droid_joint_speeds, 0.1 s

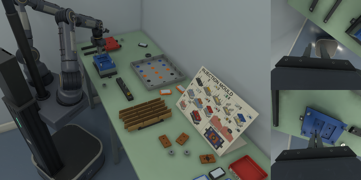R joints -55 55 -45 85 20 60 14, 485 0 135, 0 0 -100, -5 -100 0, 5. L joints 7 21 4 103 -25 58 11, 442 271 156, 0 -1 -100, 0 -100 1, 30. Torso joints 503. Base. Camera -502 -1065 1058, 59 44 -67, 60 -80 0

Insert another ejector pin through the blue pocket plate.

[0.04, 0.07, 0.05, 0.04, 0.03, -0.11, -0.02, 1.00, 0.00, 0.00, 0.00, 0.00, 0.00, 0.00, 0.00, 0.73, 0.000, 0.000, 0.000, 0.00]
